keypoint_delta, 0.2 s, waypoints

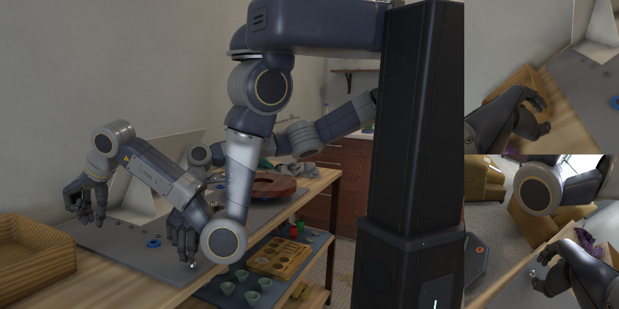R -93 398 751, 0 100 0, -21 0 -98, 31, tips 15 24 124, 23 70 125, 7 70 125, -10 40 66, -21 39 60. L -326 317 754, 1 100 0, 85 -1 -53, 25, tips 14 -26 125, 23 -67 126, 7 -67 126, -9 -40 66, -21 -39 59. Base. Camera 455, 0 20 98, 100 -1 0

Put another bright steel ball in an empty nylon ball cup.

R500515505499500496501500504t500501500i500499500m500499500r500500499l501500499 L499500499500499501501499501t500500500r500501499l500500500 B500500500
